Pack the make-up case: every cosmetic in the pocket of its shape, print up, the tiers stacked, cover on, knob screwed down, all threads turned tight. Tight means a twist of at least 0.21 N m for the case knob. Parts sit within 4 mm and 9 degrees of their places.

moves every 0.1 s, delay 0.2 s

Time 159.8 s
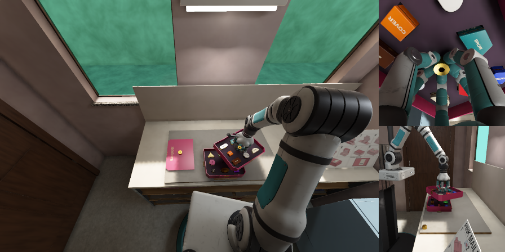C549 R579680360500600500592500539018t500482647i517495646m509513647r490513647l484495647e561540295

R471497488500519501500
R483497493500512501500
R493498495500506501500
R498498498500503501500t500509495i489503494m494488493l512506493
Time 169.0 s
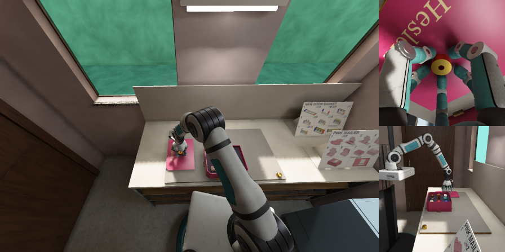C549 R481717374500600500600500491040t500473647i527491647m516523646r484523647l473491647e511574319

Rt500505500i495502500m498496500r503496500l506502500
Rt500501500i495502500m497496500r503496500l506502500
Ri495502500m496495500r501498500l506502500
Ri500500499r500500499l501500499
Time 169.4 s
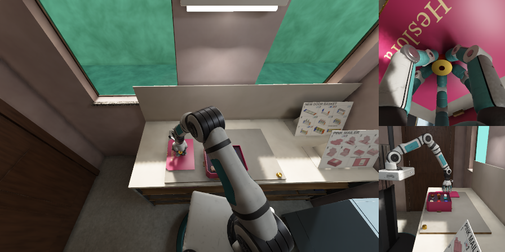C549 R481717374500600500600500491029t500478647i521493647m514519647r487519647l480494648e511574319

Rt500504498i496501498m498498498r502496498l505501497
Rt500508497i491503495m496494495r505492496l510503494
Rt500509496i489504495m495493494r507490495l512504494
hold
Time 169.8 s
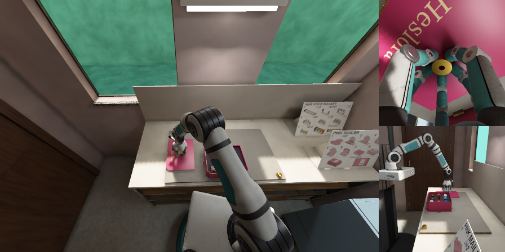C549 R481717374500600500600500491028t500478647i521493647m513517647r487518647l480493647e511574319

Rt500507497m495493496
Rt500505498i493503497m496495498r504494497l508502497
hold
Rr504493497
Rl509503496
R500495499
R500489499
R501478499
R503466499i491503496m496494497r506492496
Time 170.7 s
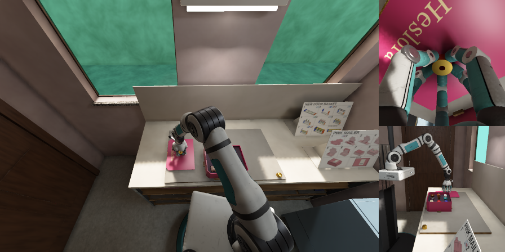C549 R481716374500600500600500491027t500479647i520494647m513517647r487518647l481494647e512572318

R508458497500496500500t500506497i490504495m495493496r506491495l510503495
R517457495500491500500t500507497r507490495l511503495
R528457492500485500500r507490494l511503494
R539457489500478499500
